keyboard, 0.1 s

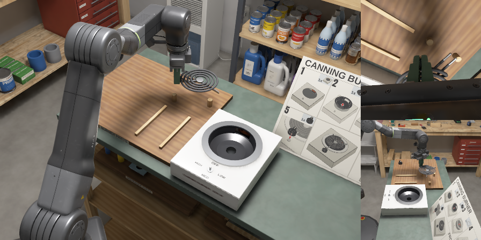R -4 829 1055, 0 100 0, -1 0 100, 3. Base. Camera 964, 1 70 72, 100 -1 0

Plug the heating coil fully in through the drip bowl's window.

> d7 f1 s9 e4 x3
